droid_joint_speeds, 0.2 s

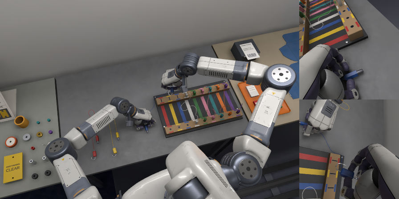R joints 103 53 -111 106 95 -55 -11, 523 -209 967, -7 -26 -96, 48 84 -26, 4, tips 18 33 106, 18 60 108, 7 44 66, -10 42 59, -21 41 53. L joints 62 22 -87 84 100 -60 -36, 433 -35 809, -30 5 -95, 6 100 3, 9, tips 17 -30 106, 17 -65 108, 7 -43 74, -10 -40 66, -21 -39 60. Torso joints 707. Base. Camera 44 86 1936, 43 -16 -89, -34 -94 0

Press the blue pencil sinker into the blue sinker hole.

[0.00, 0.00, 0.00, 0.00, 0.00, 0.00, 0.00, 0.99, 0.000, 0.000, 0.000, 0.000, 0.000, 0.000, 0.000, 0.000, 0.000, 0.000, 0.000, 0.000, 0.000, 0.000, 0.000, -0.07, -0.03, -0.01, -0.07, -0.03, 0.04, -0.05, 0.90, 0.000, 0.000, 0.000, 0.000, 0.000, 0.000, 0.000, 0.000, 0.000, 0.000, 0.000, 0.000, 0.000, 0.000, 0.000, 0.000, 0.000, 0.000, 0.00]
